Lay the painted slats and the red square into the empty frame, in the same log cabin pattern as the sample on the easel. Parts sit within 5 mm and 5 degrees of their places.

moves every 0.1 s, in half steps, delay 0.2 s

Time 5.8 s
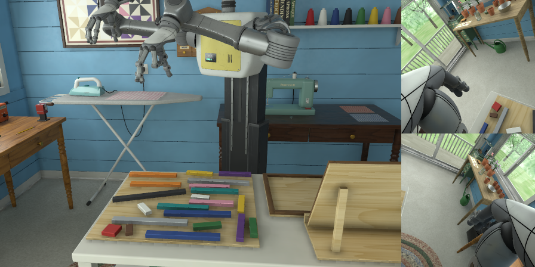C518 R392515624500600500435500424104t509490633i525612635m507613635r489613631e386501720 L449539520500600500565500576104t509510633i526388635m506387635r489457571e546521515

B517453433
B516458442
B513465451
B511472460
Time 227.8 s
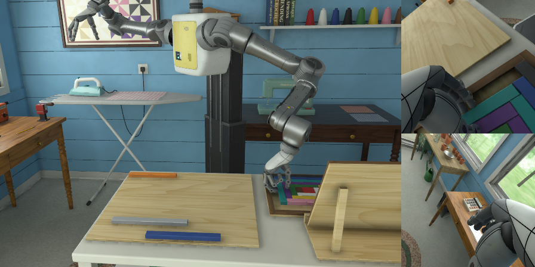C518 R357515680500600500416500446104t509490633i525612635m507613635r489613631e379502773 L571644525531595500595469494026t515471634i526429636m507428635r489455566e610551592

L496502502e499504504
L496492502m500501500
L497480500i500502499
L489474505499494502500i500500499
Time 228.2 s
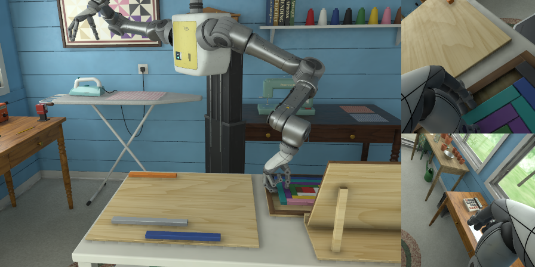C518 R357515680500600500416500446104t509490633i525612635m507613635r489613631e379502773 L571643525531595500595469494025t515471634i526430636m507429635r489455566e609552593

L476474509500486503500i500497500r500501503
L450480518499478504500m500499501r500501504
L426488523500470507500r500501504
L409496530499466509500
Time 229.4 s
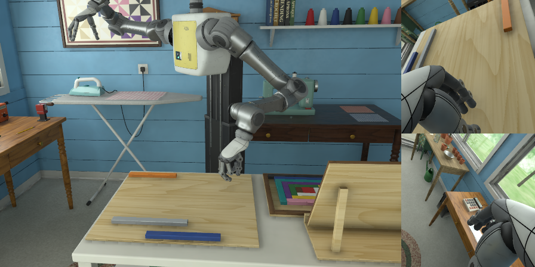C518 R357515680500600500416500446104t509490633i525612635m507613635r489613631e379502773 L523637540516598511584481551026t515471634i526428635m507428636r489456571e595579611

L401502534495466506500e403578548
L401502534494466505500e393572551
L401502534495464504500e403556538
L401502534495464504500e426538510
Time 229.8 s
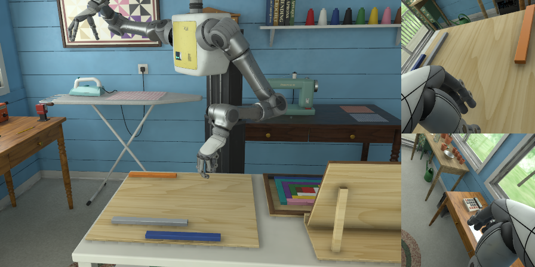C518 R357515680500600500416500446104t509490633i525612635m507613635r489613631e379502773 L501637547509599511569486572026t515471634i526428635m507428636r489456571e575596621

L401504534493466502500e443528490
L399506533492466504500e443524476
L400508531492464504500e439524468
L400510531493464502500e432524460
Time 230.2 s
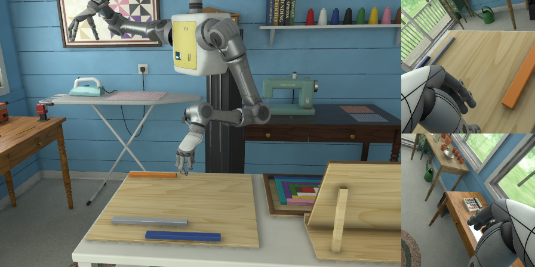C518 R357515680500600500416500446104t509490633i525612635m507613635r489613631e379502773 L479638555504600508548491587026t515471634i526428635m507428636r489456571e560602621

L401512534493464502500e424522455
L405514532493464502500e422518451
L417514529493466502500e422514448
L439512520496474502500e439508455
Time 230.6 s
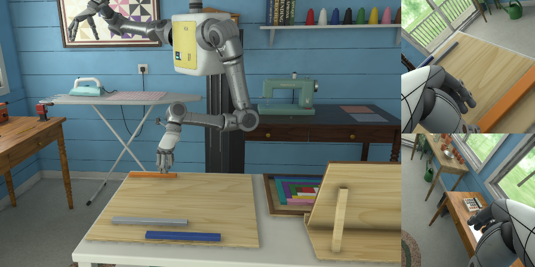C518 R357516680500600500416500446104t509490633i525612635m507613635r489613631e379502773 L458640561501600503523497597026t515471634i526428635m507428636r489456571e545607613

L463508513498482503500e459502465
L485504507499492502500e478500479
hold
L503502500
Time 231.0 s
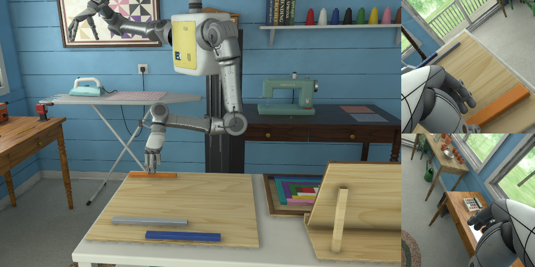C518 R357516680500600500416500446104t509490633i525612635m507613635r489613631e379502773 L448641564500600499509501600026t515471634i526428635m507428636r489456571e536608606

hold
hold
L501502498
L502502497
hold
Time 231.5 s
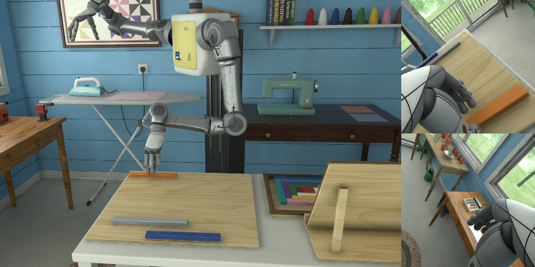C518 R357515680500600500416500446104t509490633i525612635m507613635r489613631e379502773 L448641564500600500510500600026t515471634i526428635m507428636r489456571e536608606

L504502498
hold
hold
hold
L501512498t500501500i500499500m500498500
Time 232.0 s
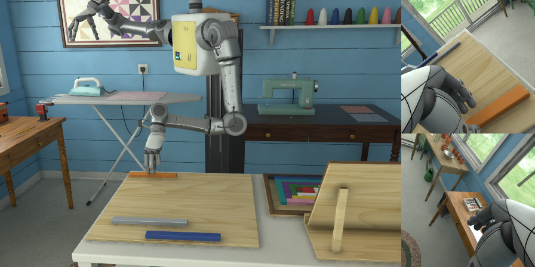C518 R357515680500600500416500446104t509490633i525612635m507613635r489613631e379502773 L448641564500600500510500600026t515471634i526428635m507428636r489456571e536608606

L501522498
L503524500m500499500
L503522500
L503514500
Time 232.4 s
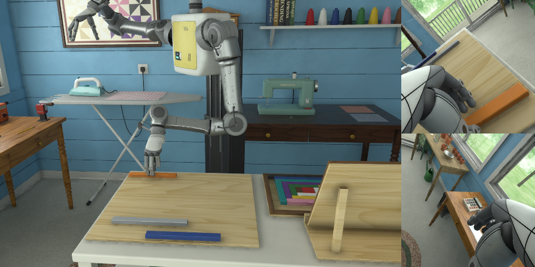C518 R357515680500600500416500446104t509490633i525612635m507613635r489613631e379502773 L448644564500600500510500600028t515471634i526427635m507427636r489456571e537608606

hold
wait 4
L504502501
hold
hold
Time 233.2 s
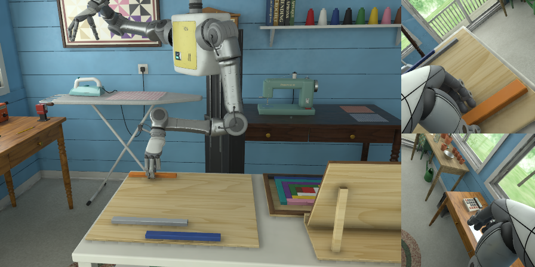C518 R357515680500600500416500446104t509490633i525612635m507613635r489613631e379502773 L449646564500600500510500600028t515471634i526427635m507427636r489456571e537608606

hold
Lt501496500i500504500m500504500
Lt501494500i500505500m500505500
Li500505500m500506500
Lt500499500i500501500m500501500
Lt500496499i499502499m500502499r500500498
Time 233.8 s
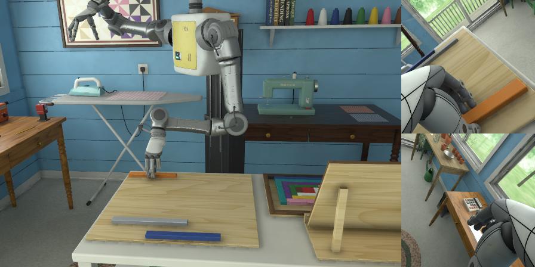C518 R357515680500600500416500446104t509490633i525612635m507613635r489613631e379502773 L449646564500600500510500600020t516467634i526431636m507431636r489456571e537608606

Lr500500497
L501494498t500495499i499503500m500503499r500500497
L503478500i500503500r500500497
L507466498t500495499r500499497
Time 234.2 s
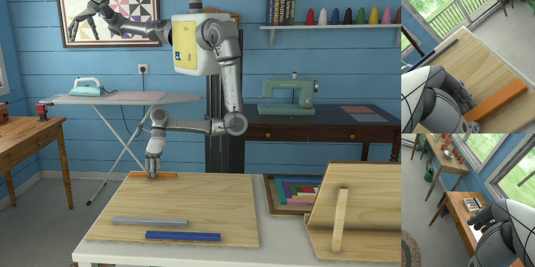C518 R357515680500600500416500446104t509490633i525612635m507613635r489613631e379502773 L449645564500600500510500600019t516467634i525432635m507432635r489456569e537608606

L519462491503500500500t500495499
L541468481e525494483
L568480468506500499500e551488481
L586490457506500499500e570482482
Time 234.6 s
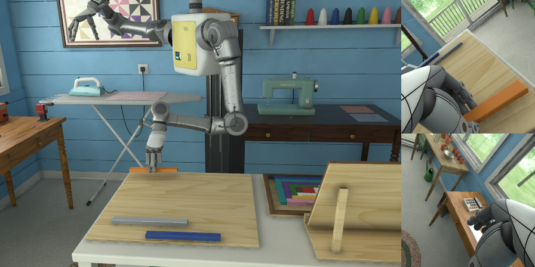C518 R357516680500600500416500446104t509490633i525612635m507613635r489613631e379502773 L452638562500600501510499600019t516467634i526432636m507432635r489455566e539607605

L597496452506500499500e581476485
L603500451506500499500e587472487
L603502451506500499500e588466488
L603502451506500499500e587460489
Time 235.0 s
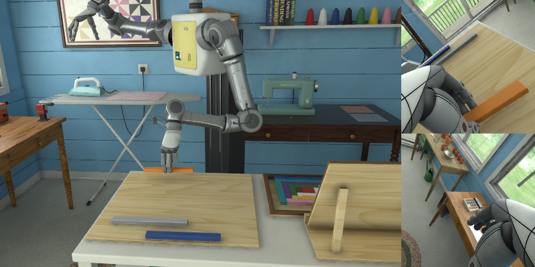C518 R357515680500600500416500446104t509490633i525612635m507613635r489613631e379502773 L472636553501600506510494599019t516467634i526432636m507432635r489455566e557602602

L604502450506500499500e584456490
L604502450506498499500e581454490
L604502450506498499500
L603502451506500499500
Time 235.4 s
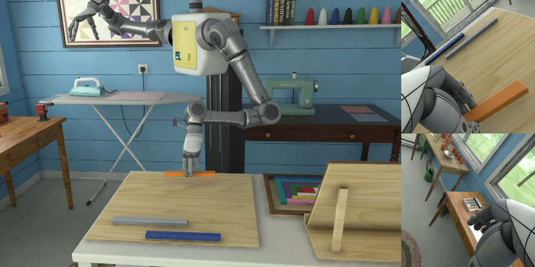C518 R357515680500600500416500446104t509490633i525612635m507613635r489613631e379502773 L493636543501599510510490599019t516467634i526432636m507432635r489455566e575593601

L604502452506500499500
L603502451506500499500
L603502451504500498500e564436490
L604502450504500498500
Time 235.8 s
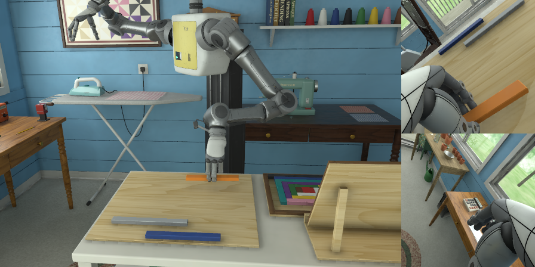C518 R357515680500600500416500446104t509490633i525612635m507613635r489613631e379502773 L514637533501599515510485598019t516467634i526432636m507432635r489455566e590582600

L604502450506500499500
L603502451506500499500
L603500451506500499500
L604500452
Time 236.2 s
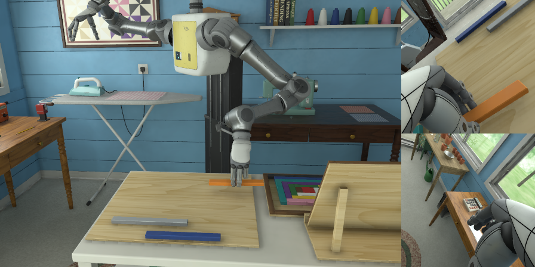C518 R357515680500600500416500446104t509490633i525612635m507613635r489613631e379502773 L536637522502598519510480598019t516467634i526432636m507432635r489455566e601569598

L604502452504498498500
L601504453506498499500
L600504452506500499500
L603508451506500499500
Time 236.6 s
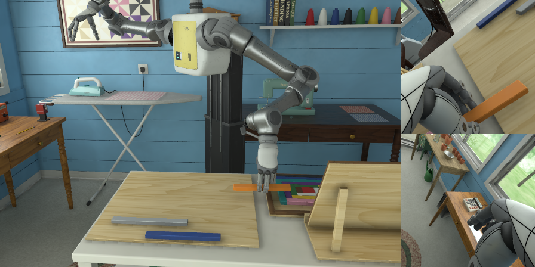C518 R357515680500600500416500446104t509490633i525612635m507613635r489613631e379502773 L557637512502597524509476597019t516467634i526432636m507432635r489455566e607558595

L604510452506500499500
L600512454504500498500
L592512456504500498500
L573512464504500498500
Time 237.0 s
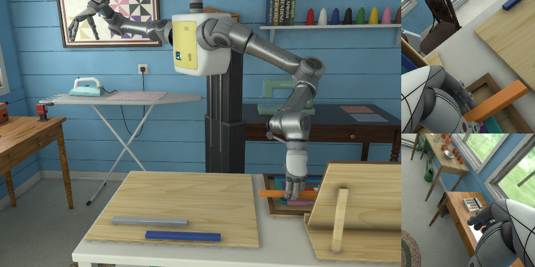C518 R357515680500600500416500446104t509490633i525612635m507613635r489613631e379502773 L578639502502596528509472595019t516467634i526432636m507432635r489455566e609549588

L550508475
L530506490501500498500
hold
hold
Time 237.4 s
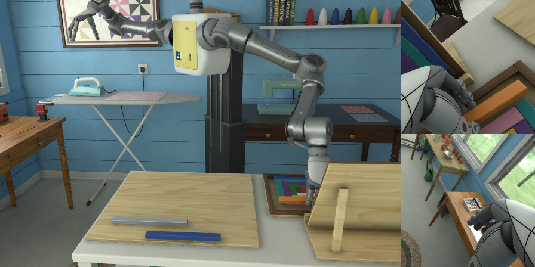C518 R357515680500600500416500446104t509490633i525612635m507613635r489613631e379502773 L590640496503595531509469595019t516467634i526432636m507432635r489455566e608547582

Lt500495499m500502500
Lt500495499
Lt500495499
Lt500495499m500502499
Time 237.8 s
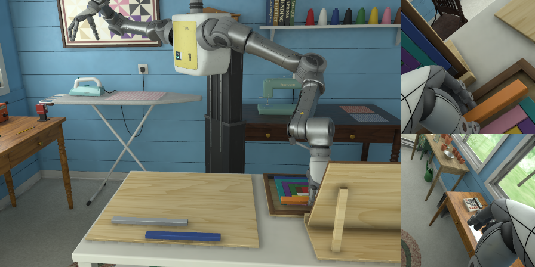C518 R357515680500600500416500446104t509490633i525612635m507613635r489613631e379502773 L590640496503595531509469595019t516467635i526432636m507432636r489455566e608547582

Lt500495499
L499500504t500496499
Lt500496499
Lt500495499
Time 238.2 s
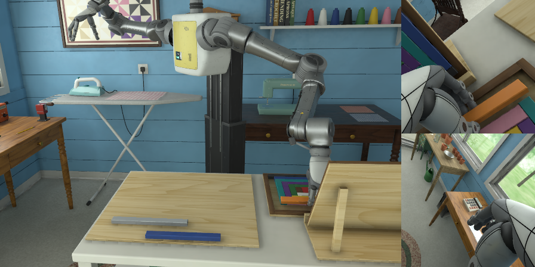C518 R357515680500600500416500446104t509490633i525612635m507613635r489613631e379502773 L590640497503595531509469595019t516467635i526432636m507432636r489455566e608547583

Lt500495498
L500504500t500495498
L499512502500498500500t500496499
L500522503t499496499
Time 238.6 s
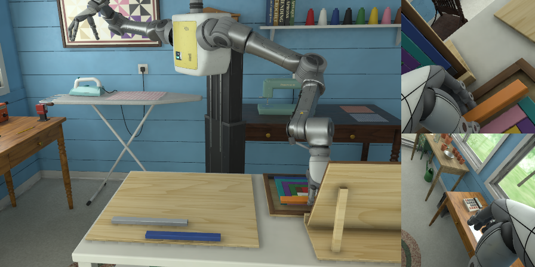C518 R357515680500600500416500446104t509490633i525612635m507613635r489613631e379502773 L590641497503595531509469595018t516467634i526432636m507432636r489455566e608547583

L500522503500498500500t499496499
L502516501t500495499
L502508501t500495499
Lt500495499
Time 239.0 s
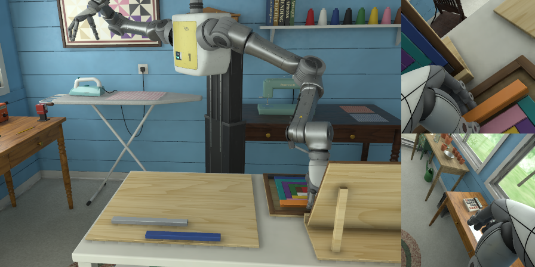C518 R357515680500600500416500446104t509490633i525612635m507613635r489613631e379502773 L590644497503595531508469595018t516467634i526432636m507433635r489455566e606550582

Lt500495499
Lt500495499
Lt500496499i500502499
L505504504t500499500i500501500m499500500
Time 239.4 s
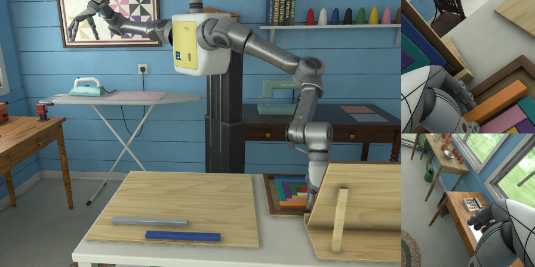C518 R357515680500600500416500446104t509490633i525612635m507613635r489613631e379502773 L590644497503595530508469595018t516467634i526432636m507433635r489455566e606550582

L508502503t500501500i500499500m500499500
L508502503
L505500504i500498500m500498500
L504500505t500501500m500498500
